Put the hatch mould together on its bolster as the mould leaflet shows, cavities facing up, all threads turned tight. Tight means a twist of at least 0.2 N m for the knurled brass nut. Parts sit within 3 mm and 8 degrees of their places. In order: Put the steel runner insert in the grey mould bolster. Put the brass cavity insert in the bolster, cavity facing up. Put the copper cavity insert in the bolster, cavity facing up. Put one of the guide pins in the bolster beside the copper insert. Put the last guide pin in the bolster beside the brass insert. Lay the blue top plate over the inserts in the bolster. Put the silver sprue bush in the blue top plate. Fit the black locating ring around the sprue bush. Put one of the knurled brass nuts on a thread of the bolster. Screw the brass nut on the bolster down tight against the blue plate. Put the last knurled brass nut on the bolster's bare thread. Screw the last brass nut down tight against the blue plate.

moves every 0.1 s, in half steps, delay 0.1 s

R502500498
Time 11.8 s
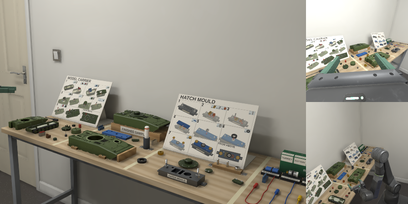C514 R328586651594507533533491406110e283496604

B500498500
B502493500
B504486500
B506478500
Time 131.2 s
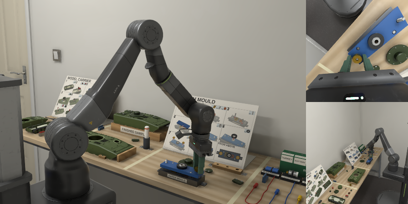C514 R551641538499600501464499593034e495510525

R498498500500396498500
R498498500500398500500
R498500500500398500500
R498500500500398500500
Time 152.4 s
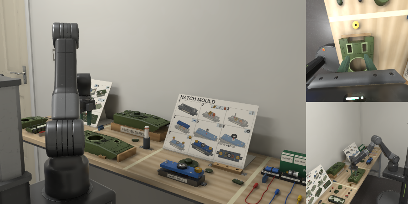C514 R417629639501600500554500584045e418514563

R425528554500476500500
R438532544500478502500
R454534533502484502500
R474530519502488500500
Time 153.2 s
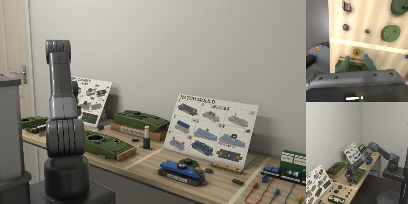C514 R399641652500600500535500594045e407530575

hold
R500500498
R498518498
R498536498
R498542498
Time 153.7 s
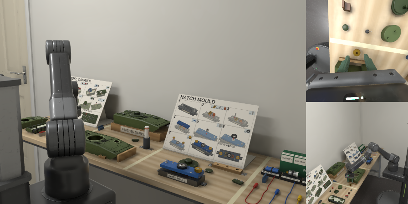C514 R399643652500600500535500594045e406531576

R500538498
R501532496
R500524498
R500510498
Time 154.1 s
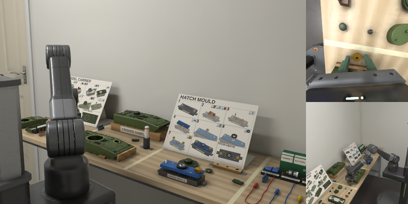C514 R399652652500600500535500594045e405536579

hold
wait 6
R501498496
hold
hold
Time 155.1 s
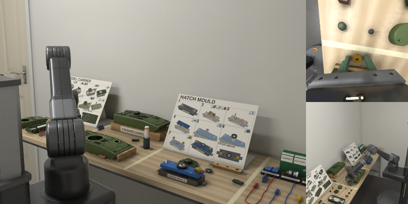C514 R399653652500600500535500594045e405537579

hold
R500498498500500500460
R500498498500500500460
R500498498500500500460
R500498498500500500465
hold
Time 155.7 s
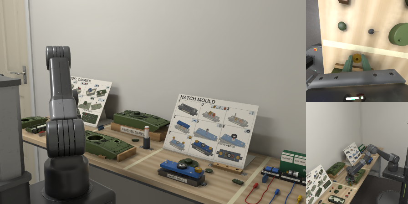C514 R399653652500600500535500594026e405537579

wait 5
R500476498500494500500
R501452496500488500500
R506428493502478500500
R517416485500470500500
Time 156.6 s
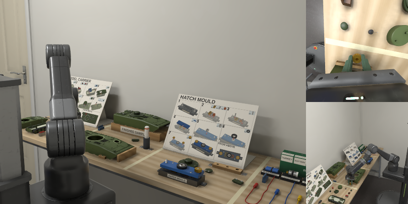C514 R399648652500600500531500595026e406534578

R540422467500466500500
R559440451500464500500
R573454444500464500500
R576464440498464500500
